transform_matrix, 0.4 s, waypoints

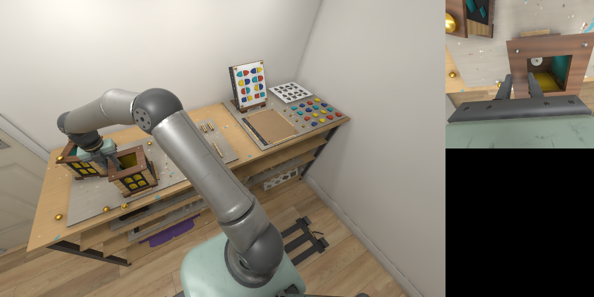R 553 356 164, 0 0 -100, -2 -100 0, 31. Base. Camera 2 116 727, 58 -29 -76, -44 -90 0
matrix: 1.000 -0.017 -0.001 0.553 -0.017 -1.000 0.000 0.356 -0.001 0.000 -1.000 0.164; gripper: 0.031
base: 0.000 0.000 0.000

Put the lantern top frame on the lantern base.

matrix: 1.000 -0.017 -0.001 0.552 -0.017 -1.000 -0.002 0.356 -0.001 0.002 -1.000 0.159; gripper: 0.021
